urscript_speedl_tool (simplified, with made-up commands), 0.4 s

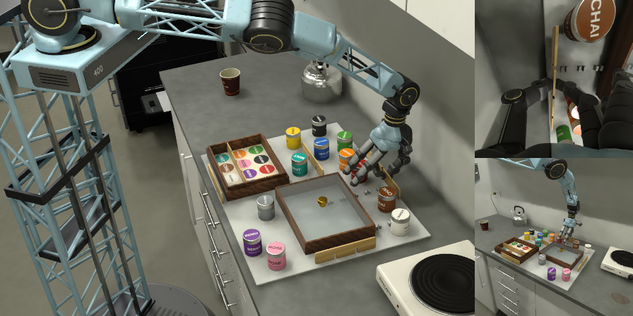R 332 1148 1509, -10 99 -2, -97 -11 -22, 0, tips 0 -12 175, 30 112 167, 0 8 177, -30 112 167. Base. Camera 1204, -6 57 82, 100 10 0

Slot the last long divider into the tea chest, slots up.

speedl(in_tool([-0.024, 0.058, -0.141, 0.00, 0.00, 0.00]), a=5)
rq_move(255)
set_thumb([0.000, 0.000, 0.000])
set_index([0.000, -0.021, 0.010])
set_middle([0.000, 0.000, 0.000])
set_ring([0.000, -0.021, 0.010])
set_base([0.000, 0.000, 0.000])
